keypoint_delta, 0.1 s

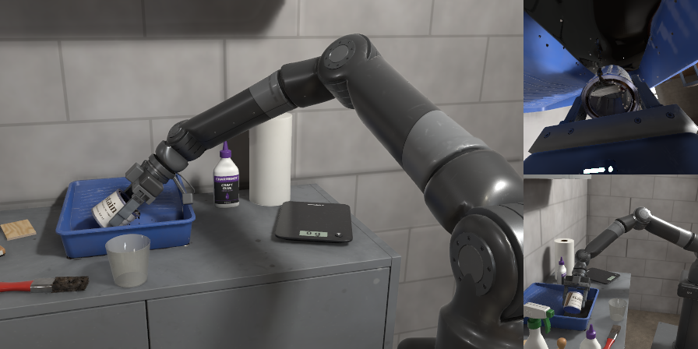R -316 412 1005, -70 69 -19, 27 1 -96, 73. Camera 472, 0 30 95, 100 0 0

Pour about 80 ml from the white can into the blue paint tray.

R495492498514513499511514510
